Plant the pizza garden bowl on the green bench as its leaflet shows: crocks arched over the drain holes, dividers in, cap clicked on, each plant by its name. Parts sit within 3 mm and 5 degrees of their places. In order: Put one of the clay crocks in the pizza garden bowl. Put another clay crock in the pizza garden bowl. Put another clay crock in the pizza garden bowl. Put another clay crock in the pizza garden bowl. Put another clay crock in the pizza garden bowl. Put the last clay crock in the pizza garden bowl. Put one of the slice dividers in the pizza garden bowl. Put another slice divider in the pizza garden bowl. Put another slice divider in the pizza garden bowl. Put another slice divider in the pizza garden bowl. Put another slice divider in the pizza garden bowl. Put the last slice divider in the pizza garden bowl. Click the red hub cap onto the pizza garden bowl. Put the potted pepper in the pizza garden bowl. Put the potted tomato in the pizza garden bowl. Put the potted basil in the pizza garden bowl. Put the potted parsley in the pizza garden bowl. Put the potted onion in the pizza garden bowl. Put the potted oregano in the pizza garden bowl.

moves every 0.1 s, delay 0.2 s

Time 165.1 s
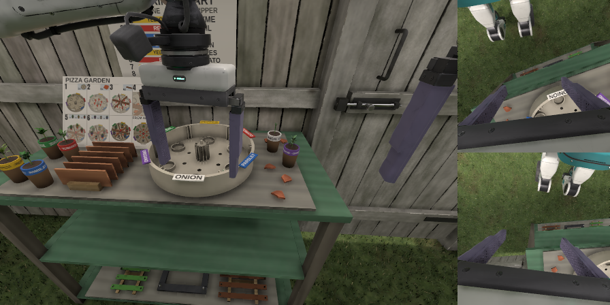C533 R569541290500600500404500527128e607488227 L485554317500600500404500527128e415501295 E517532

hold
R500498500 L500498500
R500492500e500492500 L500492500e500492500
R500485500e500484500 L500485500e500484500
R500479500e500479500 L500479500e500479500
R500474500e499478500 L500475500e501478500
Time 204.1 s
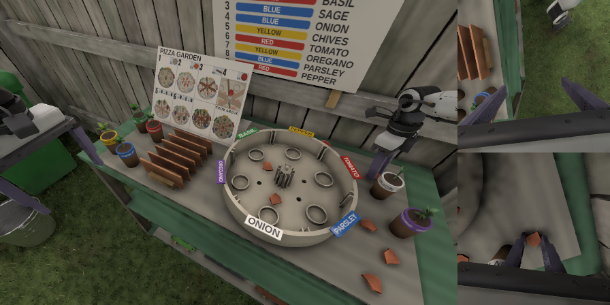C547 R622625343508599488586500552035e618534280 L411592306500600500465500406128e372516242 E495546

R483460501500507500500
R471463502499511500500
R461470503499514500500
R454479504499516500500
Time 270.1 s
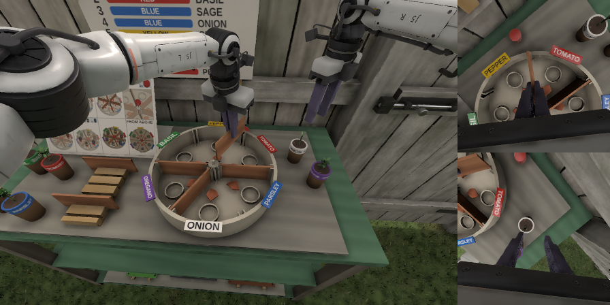C547 R565584364500600500581500558049e594518296 L502599360510599514584500446005e450524291 E495546

L500510500
L500514500
L500517500
L500519500
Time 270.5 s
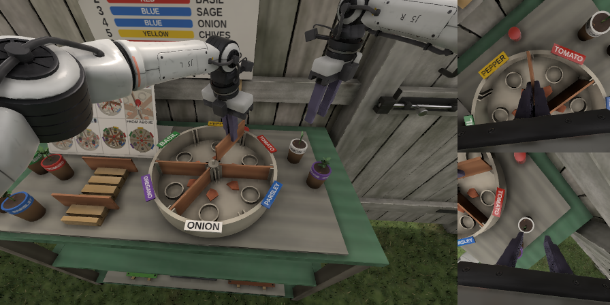C547 R565584364500600500581500558049e594518296 L502603360510599514584500446005e450526291 E495546

L500520499
L500519500
L499517500
L500511500
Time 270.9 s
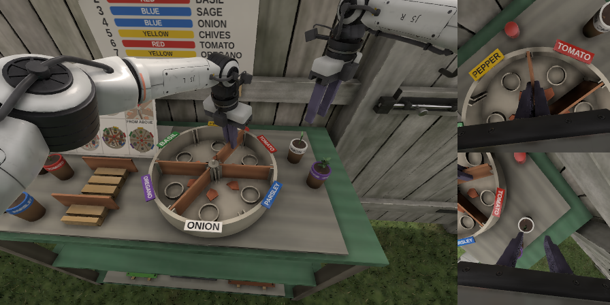C547 R565584364500600500581500558049e594518296 L502612360510599514584500446005e450531292 E495546

L500507500
L500504500
L500501500
hold
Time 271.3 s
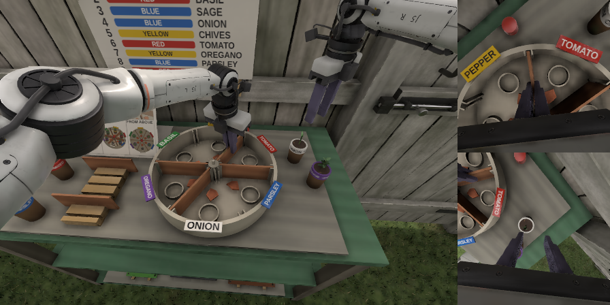C547 R565584364500600500581500558049e594518296 L502616360510598515584500446005e450533292 E495546

hold
L500500500500500500517
hold
hold
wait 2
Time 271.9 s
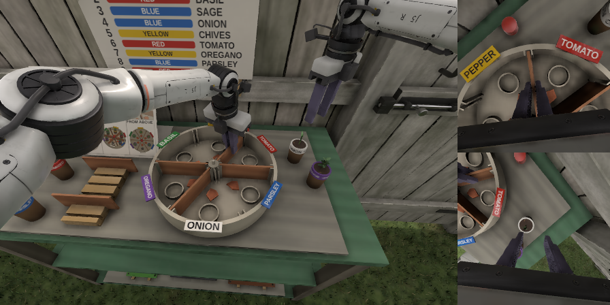C547 R565584364500600500581500558049e594518296 L502616360510598515584500446022e450533292 E495546

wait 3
L500487500
L499473499
L494470497500502500500
L487474493499504501500
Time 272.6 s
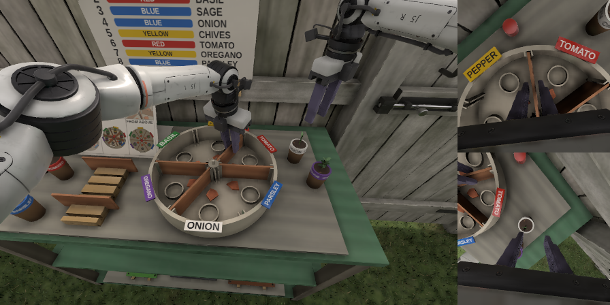C547 R565584364500600500581500558049e594518296 L502610360510598515584500446022e449529292 E495546

L473481487498508501500
L460488481498511501500e453479495
L453495478498514501500e449482492
L451499476497515502500
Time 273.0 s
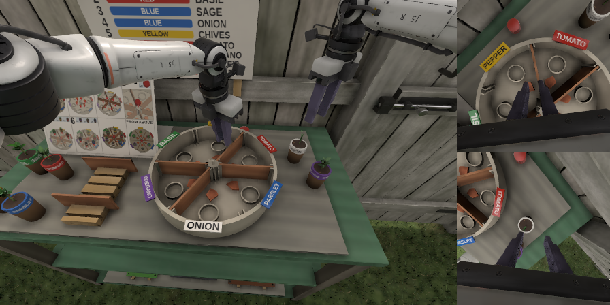C547 R565584364500600500581500558049e594518296 L491601354510599513577500437022e435520290 E495546

L449501475497515502500
L449501475498515502500
L449502476498515502500
L449502476497514503500
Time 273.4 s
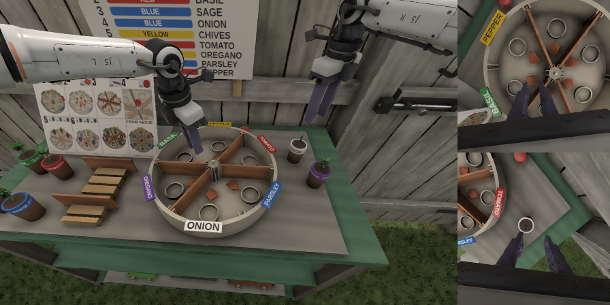C547 R565585364500600500581500558049e594518296 L467601342510599508559501419022e413516284 E495546

L449502476497514503500
L449501476498515503500e464498475
L449500476499515503500e466498473
L450501476498515503500e467501471
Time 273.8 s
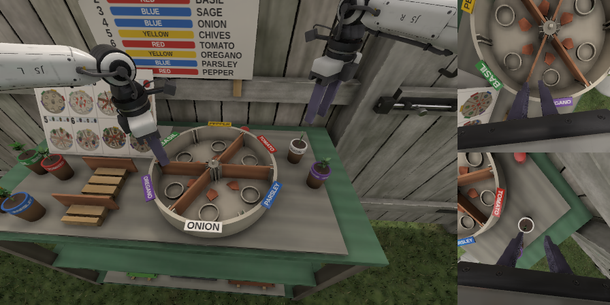C547 R565585364500600500581500558049e594518296 L447601333507600504542500409022e396516274 E495546

L450501477498514503500e469503470
L450501477499514503500e471505469
L450500477499515503500e473505467
L450502476499514503500
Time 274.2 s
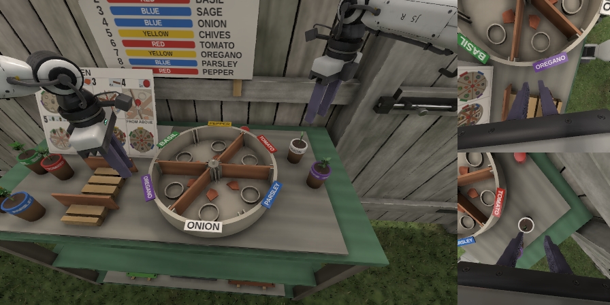C547 R565584364500600500581500558049e594518296 L423601321504600502518501402022e382517260 E495546

L454503479499513503500
L460506481499512503500
L472511487499508502500
L483514493499505501500
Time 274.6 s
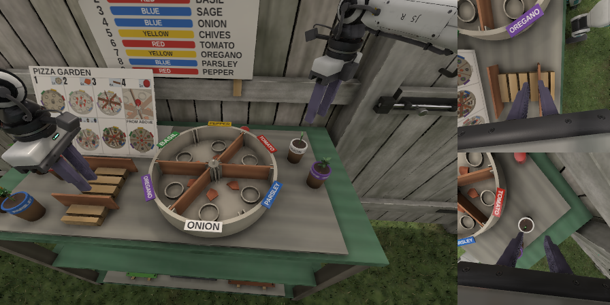C547 R565584364500600500581500558049e594518296 L406603312501600501501501400022e372521246 E495546

L492510497
hold
L500500500
hold
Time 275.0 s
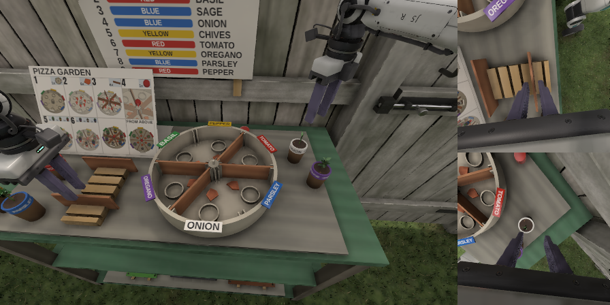C547 R565584364500600500581500558049e594518296 L401607310500600500496500400022e371523243 E495546

L500501500
L499509501
L498517501500501500500
L498520501
L499520501
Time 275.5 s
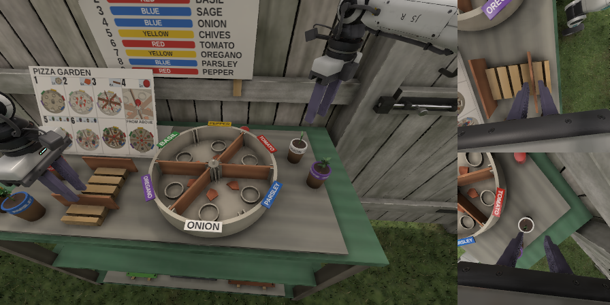C547 R565584364500600500581500558049e594518296 L401610310500600500496500400022e371524244 E495546

L500517501
L500512500
L500506500
hold
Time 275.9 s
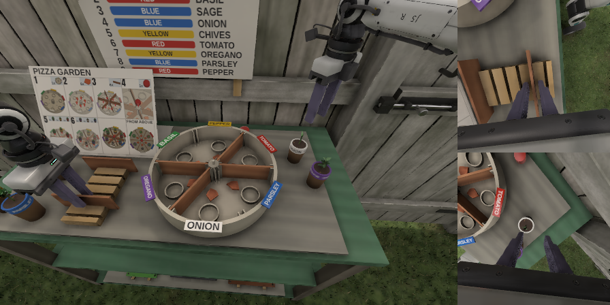C547 R565584364500600500581500558049e594518296 L400618310500600499495499400022e371527246 E495546

hold
L500499500501500500478
hold
hold
hold
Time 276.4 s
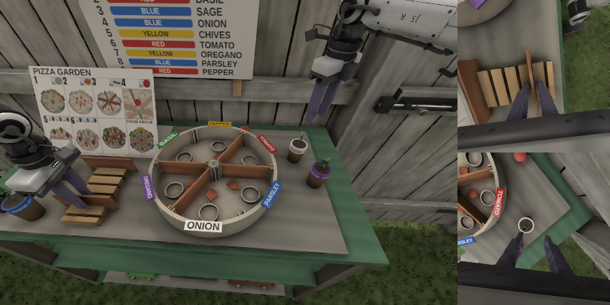C547 R565584364500600500581500558049e594518296 L400618310500600500495500400022e371527245 E495546

hold
hold
hold
hold
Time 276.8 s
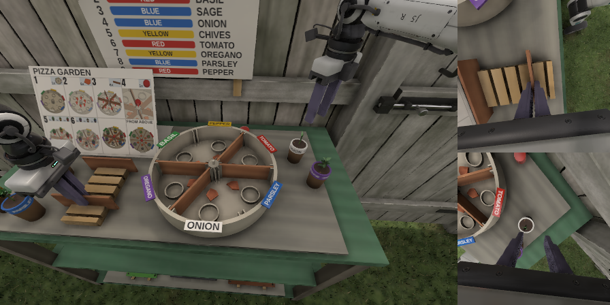C547 R565584364500600500581500558049e594518296 L400618310500600500495500400005e371527245 E495546

L500486500
L500471500
L502461500
L505459500500501500500
L515464500499505500500
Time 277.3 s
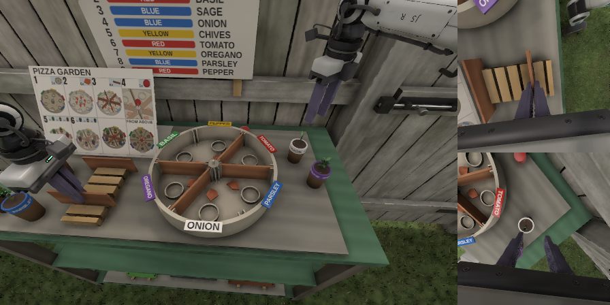C547 R565584364500600500581500558049e594518296 L401607311500600501495501400005e371524243 E495546

L528472501499509500500e508484511
L541481502500512501500
L549488502500515500500
L553494502500516500500
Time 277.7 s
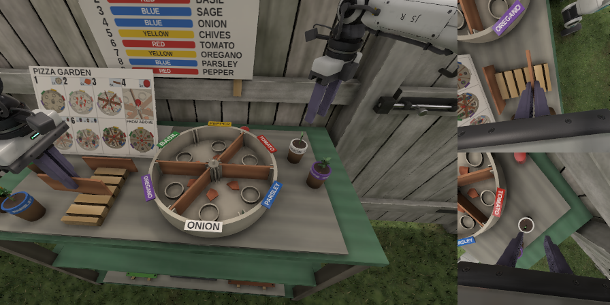C547 R565584364500600500581500558049e594518296 L409595311500600501486501401005e374518247 E495546

L554497502500516499500e522488528
L554499502500516499500
L554499503500516499500
L554499503500516499500
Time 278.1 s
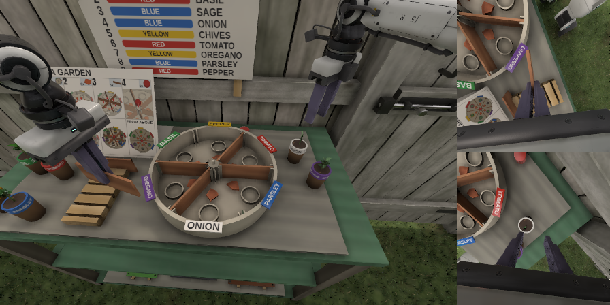C547 R565584364500600500581500558049e594518296 L433593312499600501462500407005e383513260 E495546

L553499502500516499500
L553500502500517500500e536493527
L553499503500517500500
L554499502500516499500
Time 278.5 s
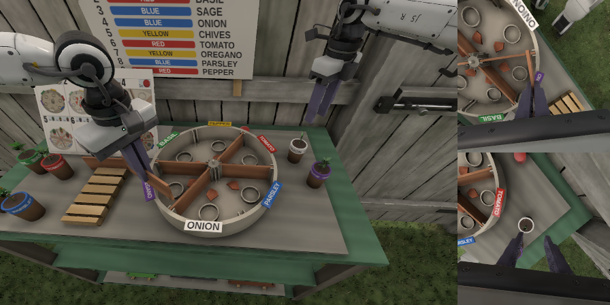C547 R565584364500600500581500558049e594518296 L456592314500600500441500419005e398511273 E495546

L554500502500516499500
L553499503501516499500
L551500502501515499500e542501515
L544501502501513499500
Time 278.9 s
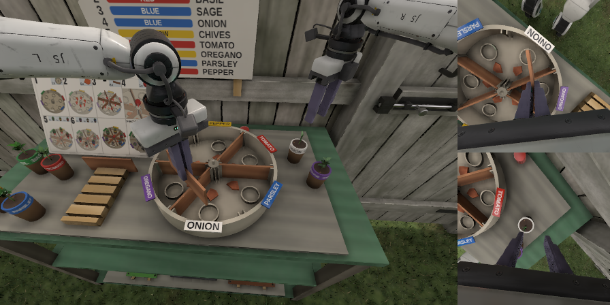C547 R565584364500600500581500558049e594518296 L480592315499600500422499437005e416511284 E495546

L536504502500511499500
L523510501500507499500
L511514500501503500500
L503510500501501500500
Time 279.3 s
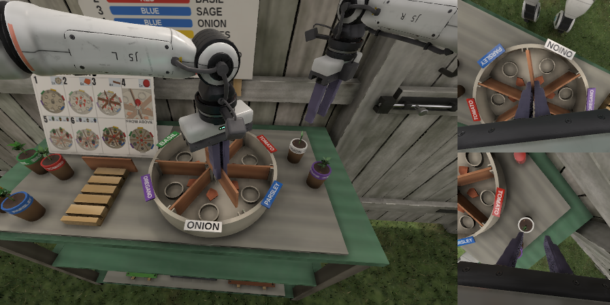C547 R565584364500600500581500558049e594518296 L498593316500600500412500452005e430513288 E495546

hold
hold
L500500500
hold
